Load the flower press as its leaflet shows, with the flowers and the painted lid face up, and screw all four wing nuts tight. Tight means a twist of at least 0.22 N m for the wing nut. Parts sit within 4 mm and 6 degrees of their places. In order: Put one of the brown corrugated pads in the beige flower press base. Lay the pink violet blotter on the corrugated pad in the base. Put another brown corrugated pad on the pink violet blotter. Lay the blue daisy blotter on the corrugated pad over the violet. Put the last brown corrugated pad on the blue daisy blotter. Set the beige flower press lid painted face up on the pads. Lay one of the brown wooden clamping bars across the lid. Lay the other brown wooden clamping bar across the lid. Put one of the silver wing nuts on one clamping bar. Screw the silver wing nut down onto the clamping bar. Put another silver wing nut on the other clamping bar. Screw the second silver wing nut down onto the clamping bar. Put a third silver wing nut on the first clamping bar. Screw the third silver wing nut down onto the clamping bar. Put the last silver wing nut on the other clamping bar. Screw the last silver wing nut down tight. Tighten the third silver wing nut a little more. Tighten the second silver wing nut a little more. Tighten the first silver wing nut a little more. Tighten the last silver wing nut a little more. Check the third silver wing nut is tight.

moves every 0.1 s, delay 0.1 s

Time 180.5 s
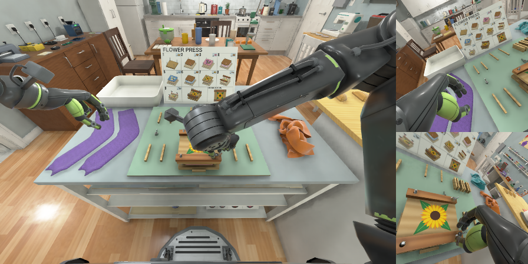C546 R515590313500600498537502593016t515531624i524562626m507563625r490540566l478539559e581517299 L424573327526597500500500400024t515472624i524433625m506433625r490460567l478461560e368555247 E500546

R501492498501444501500
R501495498501446501500
R501497498501451501500e546524478
R501498498500455501500
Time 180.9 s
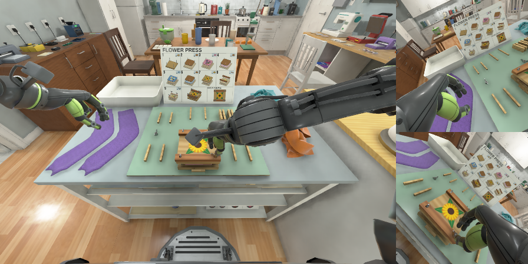C546 R514587312500600498457502590016t515532624i524562626m507562625r490540566l478539559e603527290 L424573327526597500500500400024t515472624i524433625m506433625r490460567l478461560e368555246 E500546

R502498498500457501500
R502498499500458502500
R502499500500459502500
R502500500500459501500e504536508
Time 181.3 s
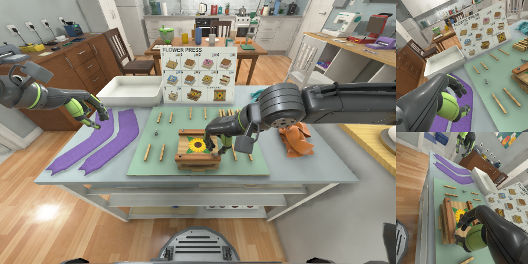C546 R514586311500600499412500547016t515532624i524562626m507562625r490540566l478539559e612535286 L424573327526597500500500400024t515472624i524433625m506433625r490460567l478461560e367555247 E500546

R502500500500456500500e496547517
R503500500500453500500
R503500500500449501500
R502500499500444501500
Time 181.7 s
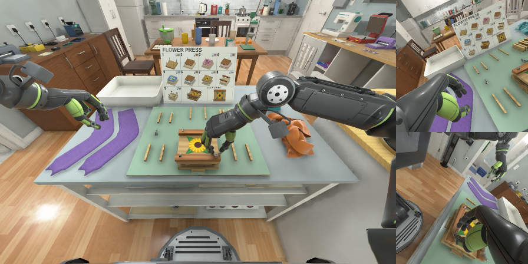C546 R515586311500600499400500492016t515532624i524562626m507562625r490540566l478539559e609549292 L424573327526597500500500400024t515472624i524433625m506433625r490460567l478461560e367555246 E500546

R502500500500441501500
R502501501501442500500
R501504501501447500500e458504523
R501507500500456500500e463501517
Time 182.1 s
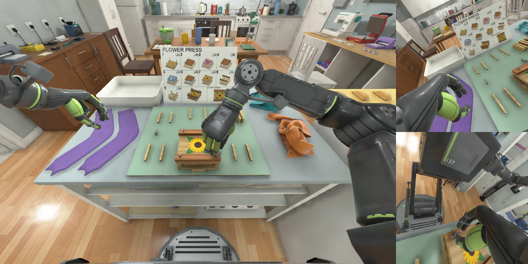C546 R516587311498600499448498415016t516532624i524562626m507562625r490540566l478539559e590555305 L424573327526597500500500400024t515472624i524433625m506433625r490460567l478461560e368555246 E500546

R501512499500484499500
R501517498501517499500
R502513498501541499500
R501505498500553499500
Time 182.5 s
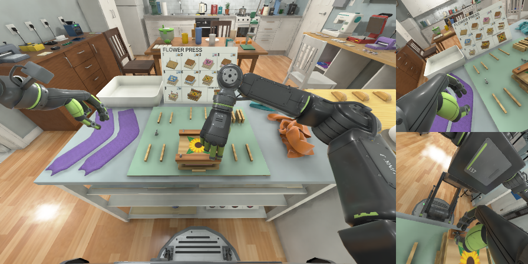C546 R516592311499600498461498408016t516532624i524562626m507562625r490540566l478539559e589557306 L424573327526597499500499400024t515472624i524433625m506433625r490460567l478461560e368555246 E500546

R500500498500559499500
R499499498500560500500
R499499499500555500500
R499499499500549500500m499499500e522483480
